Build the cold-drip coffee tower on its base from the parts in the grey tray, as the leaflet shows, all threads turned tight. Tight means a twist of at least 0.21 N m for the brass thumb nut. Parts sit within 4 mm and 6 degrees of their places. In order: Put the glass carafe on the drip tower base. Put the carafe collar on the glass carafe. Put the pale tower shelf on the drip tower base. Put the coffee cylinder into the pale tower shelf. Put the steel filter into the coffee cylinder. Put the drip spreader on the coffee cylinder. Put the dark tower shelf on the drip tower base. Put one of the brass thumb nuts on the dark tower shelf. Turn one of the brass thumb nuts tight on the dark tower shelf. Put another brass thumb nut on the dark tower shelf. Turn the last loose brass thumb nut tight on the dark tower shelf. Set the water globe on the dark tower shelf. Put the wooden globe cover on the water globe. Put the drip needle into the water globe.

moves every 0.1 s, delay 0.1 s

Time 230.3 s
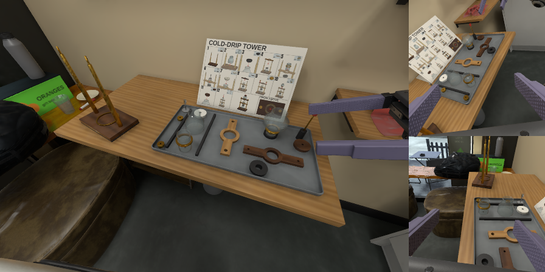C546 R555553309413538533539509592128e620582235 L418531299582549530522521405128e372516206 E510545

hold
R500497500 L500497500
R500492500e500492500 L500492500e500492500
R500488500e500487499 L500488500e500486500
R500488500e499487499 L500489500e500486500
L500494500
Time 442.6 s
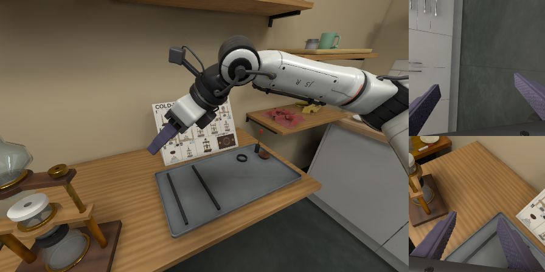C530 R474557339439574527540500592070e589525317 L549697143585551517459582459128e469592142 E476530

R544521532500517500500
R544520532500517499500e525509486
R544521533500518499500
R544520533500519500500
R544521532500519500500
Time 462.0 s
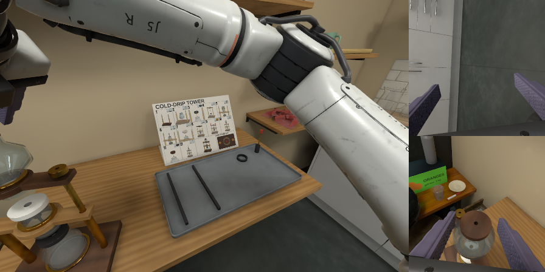C530 R412526301424561525532501595072e531506311 L549697143585550517459582460128e469592142 E476530

R528500518500504499500e527498508
R537508528500508500468
R542512533500512500500
R543514535500514500500
R543514536500515500500
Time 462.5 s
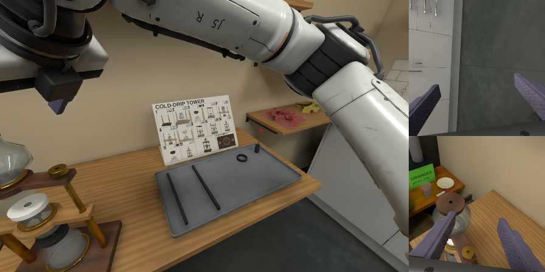C530 R429526312427560533542500591072e546506315 L549697143585551517459582460128e469592142 E476530

R544515536500516500500
R544515536500517499500
R544515536500517499500e528502500
R544515535501518500500
R544515535501518500500
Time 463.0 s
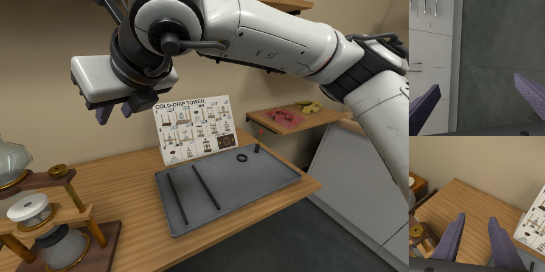C530 R453535332440560553567501574040e564510318 L549697142585551517459582459128e469592142 E476530

R544516535500518499500
R544516535500518499500
R545515535500518500500e521508498
R545515535500519500500e520506497
R545515535501519500500e517508498
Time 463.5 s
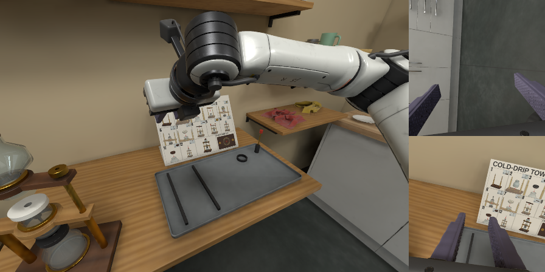C530 R478543351461559571588501548040e577514317 L549697143585551517459582460128e469592142 E476530

R545515534501518500500e516510498
R545516533500517499500e516510498
R546516533500517499500e514510498
R545515533501517500500e514510498
R545515533501516500500
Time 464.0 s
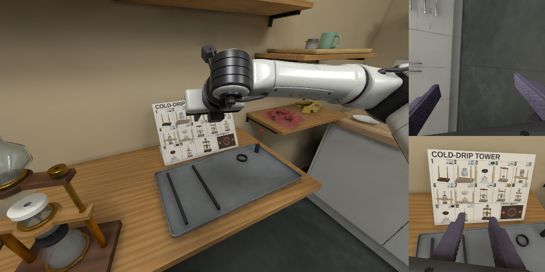C530 R503551369487559580599500516040e586519316 L549697142585551517459582460128e469592142 E476530

R544515533501515500500
R544515533501514500500
R544515532500512499500
R544514532500511499500e513508495
R543514532501509500500e514508494
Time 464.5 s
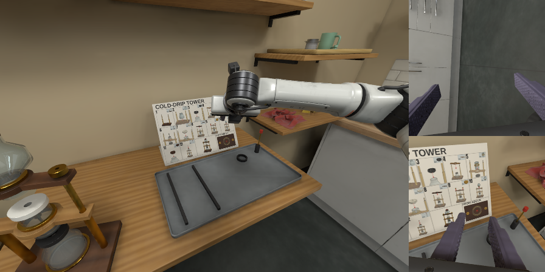C530 R525559386507558581600500491040e594526315 L549697142585551517459582459128e469592142 E476530

R543513533501506500500e516511493
R542515533e518511491
R541515532e516509491
R541514532
R541515532
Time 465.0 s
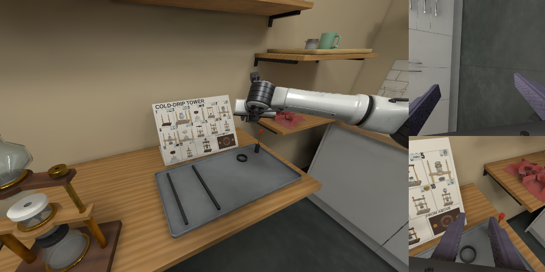C530 R550568406517558580598500479040e602531311 L549697143585551517459582460128e469592142 E476530

R540516532
R538516531
R529514525
R520512517
R510506508
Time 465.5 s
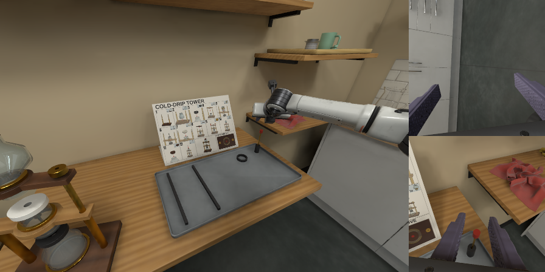C530 R571577422517558580598500480040e606536309 L549697142585551517459582460128e469592142 E476530

R503502502
hold
hold
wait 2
R498500500
hold
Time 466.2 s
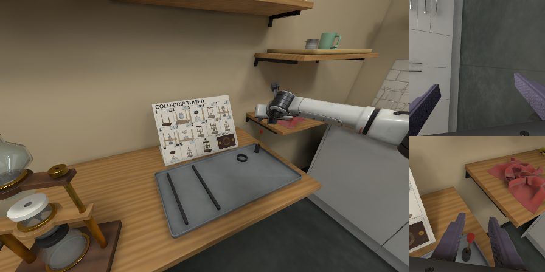C530 R574578424517557580598500480040e606537309 L549697143585551517459582460128e469592142 E476530

hold
hold
R499508502
R497518503
R497525503e496503503
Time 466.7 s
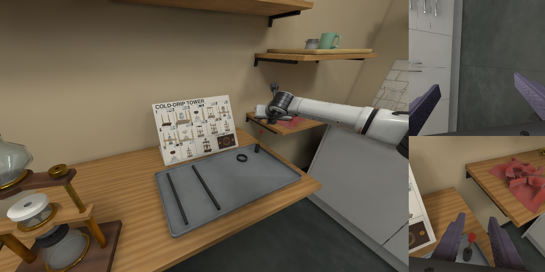C530 R573579425517557580598500480040e605537309 L549697143585551517459582460128e469592142 E476530

R499526501
R500521500
R500516500
R500508500
hold
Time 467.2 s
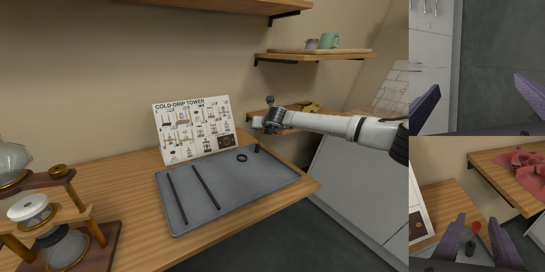C530 R572591425517557580598500480040e604540310 L549697143585551517459582460128e469592142 E476530

hold
R500500500500500500460
R500500500
hold
hold
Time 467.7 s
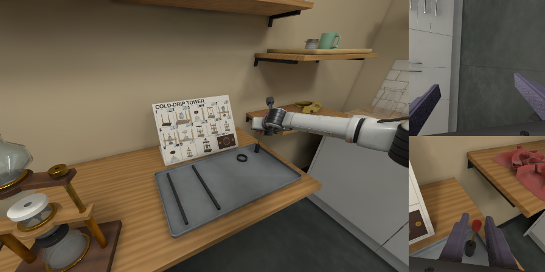C530 R572592425517557580598500480017e604540310 L549697142585551517459582459128e469592142 E476530

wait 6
R501500500
hold
hold
R501487500
R501473500
R501466500
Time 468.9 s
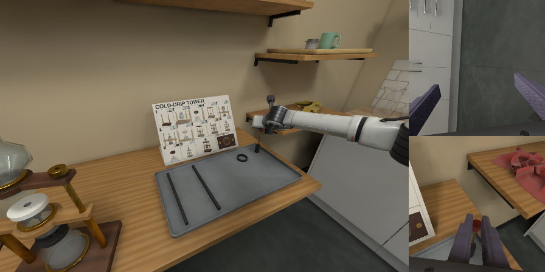C530 R573588425516557580598500480014e604540310 L549697142585551517459582459128e469592142 E476530

R499467499
R491472492
R480477484
R470477477e498489500
R464476472e495488502
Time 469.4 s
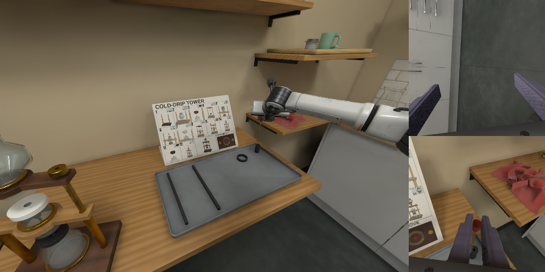C530 R567573420517557580598500480014e605536309 L549697143585551517459582459128e469592142 E476530

R461477470e492489504
R460478470e490488505
R459478470500498500500
R458478469500495500500
R458478469499492500500
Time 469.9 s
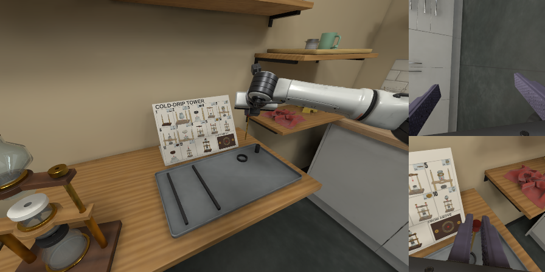C530 R548561405516557581598500481014e601529311 L549697142585551517459582459128e469592142 E476530

R458478470499491501500
R458479470500490501500e490486502
R457479470500489500500e489484502
R457478469499488500500
R457479469499487500500
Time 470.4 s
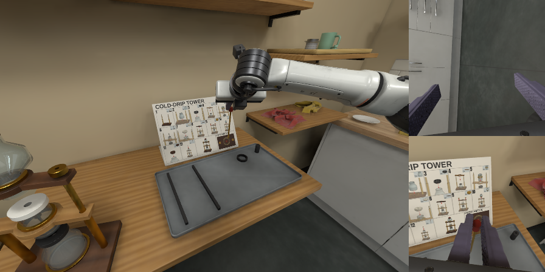C530 R523548387499557582600500501014e596523313 L549697142585551517459582460128e469592142 E476530

R457479470500487500500
R457479470500486500500
R456478469500485500500e485485501
R456478469500485500500e485484500
R456478469500485500500e484485500
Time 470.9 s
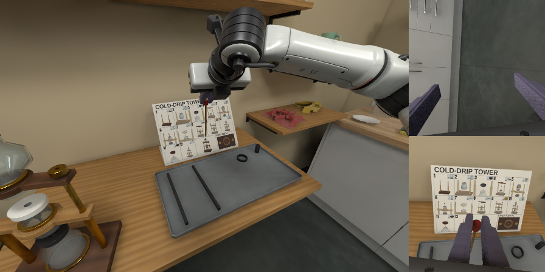C530 R499536370478557579596500526014e588516314 L549697143585551517459582460128e469592142 E476530

R456479469500484500500e483486500
R457478468500484501500
R457477468500483501500
R457477468500483500500
R457477468500484500500
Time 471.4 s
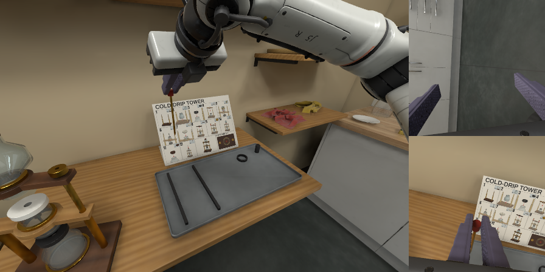C530 R475524352456557569584500554014e578508314 L549697142585551517459582460128e469592142 E476530

R458477468500484500500
R458477468500484501500
R458477468500484501500e476489496
R458477468500484501500
R459476467500484500500
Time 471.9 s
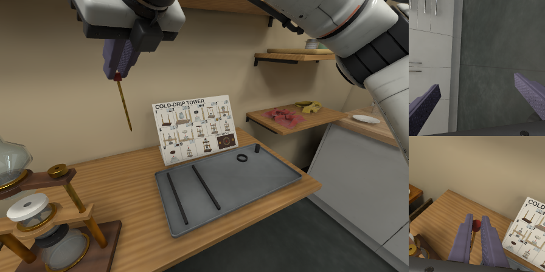C530 R454513336439558554567500575014e564502313 L549697143585550517459582460128e469592142 E476530

R459476467500485500500
R460477467501486501500
R460477466501486501500
R460477467500485501500
R462479468500486501500
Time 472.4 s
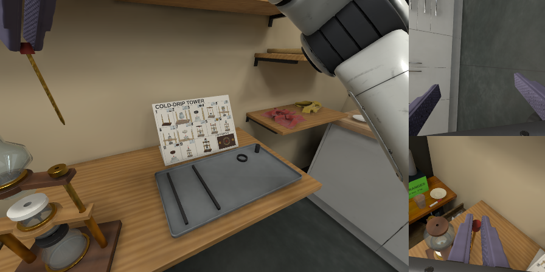C530 R430499316426558533541500591014e546497309 L549697143585550517459582460128e469592142 E476530

R469485474500490501500
R477491481500493501500
R488496490
hold
hold
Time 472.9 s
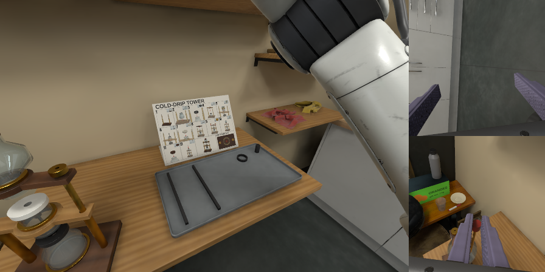C530 R417493306421558522527500596014e533495303 L550697143585550517459582460128e469592142 E476530

hold
R488501495
R478503489
R479507489501500500500
R487510494
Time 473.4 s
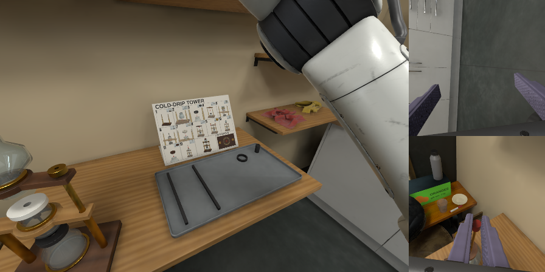C530 R411494303421558522527500596014e528495301 L550697143585550517459582460128e469592142 E476530

R495514499
R499519500
R500527500
R501534500
R500538500
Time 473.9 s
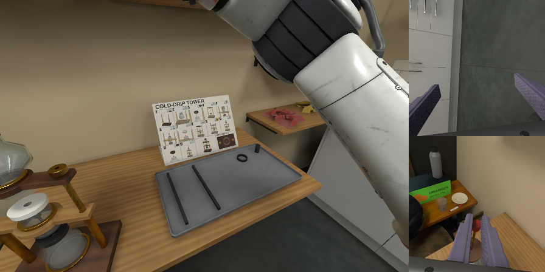C530 R409505302421557523527499596014e528498304 L549697143585551517459582460128e469592142 E476530

R500537501
R500536500
R501532500
R501524500
R500515500e502502503
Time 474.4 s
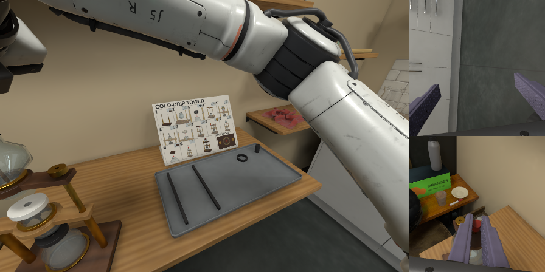C530 R409524302421557522527500596014e531505310 L549697143585551517459582459128e469592142 E476530

R500507499500500499500
hold
hold
hold
R500501500500500500516
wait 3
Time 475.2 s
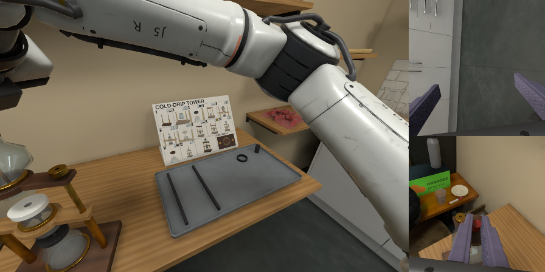C530 R409527302421557523527500596014e531506311 L549697143585551517459582460128e469593142 E476530

hold
hold
hold
hold
R507489498
R515479496
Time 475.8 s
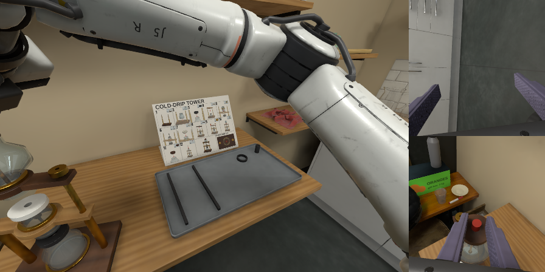C530 R409527302421557523527500596030e531506311 L549697143585551517459582460128e469593142 E476530

R520479494
R523484493
R529485490
R536485487
R539485486
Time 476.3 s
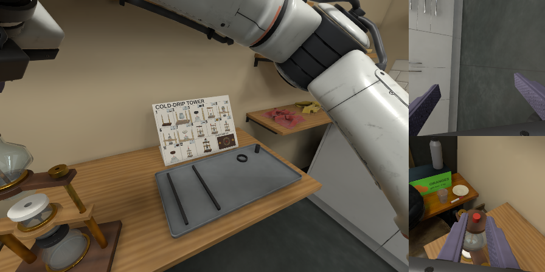C530 R421517298421557523527500596030e540502311 L550697142585550517459582459128e469592142 E476530

R538486486
R532488488
R525491491
R513495495
R504499498
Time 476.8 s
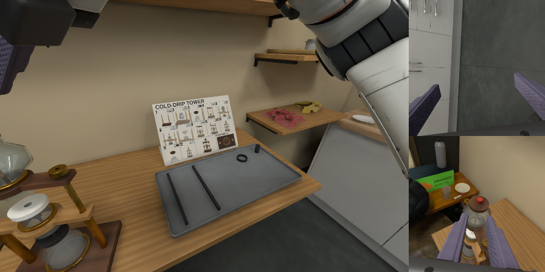C530 R438511292421557523527499596030e554498311 L549697143585551517459582460128e469593142 E476530

hold
hold
hold
hold
hold
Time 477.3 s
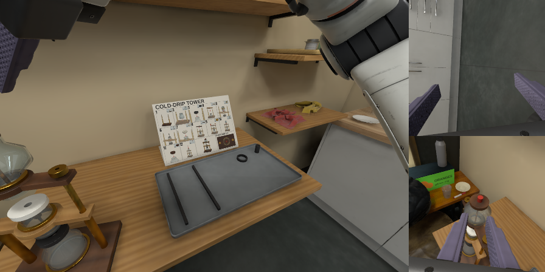C530 R440510291421557523527499596030e554498311 L549697143585551517459582460128e469593142 E476530

hold
hold
hold
hold
hold
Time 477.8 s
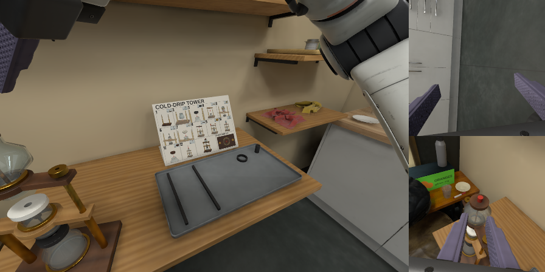C530 R440510291421557523527499596030e554498311 L549697143585551517459582460128e469593142 E476530

done
